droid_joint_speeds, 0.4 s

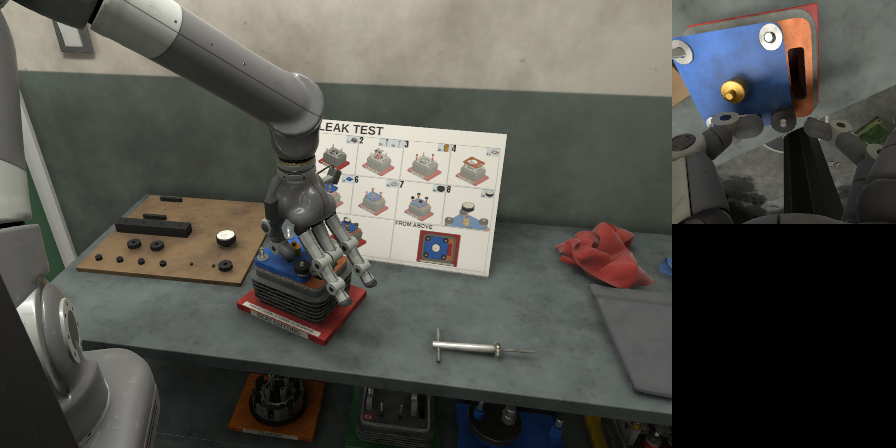R joints -14 28 -73 122 16 63 46, 347 -319 132, 0 -1 -100, -77 -63 0, 43, tips 0 -34 158, 30 124 158, 0 32 160, -30 122 159. Torso joints 709. Base. Camera -328 -270 622, 85 -14 -52, -16 -99 0

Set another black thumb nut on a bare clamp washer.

[-0.39, -0.20, -0.10, -0.15, -0.35, 0.22, -0.02, 0.72, 0.000, 0.000, 0.000, 0.000, 0.002, -0.003, 0.000, 0.000, 0.000, 0.000, 0.000, 0.000, 0.000, 0.000, 0.000, 0.000]
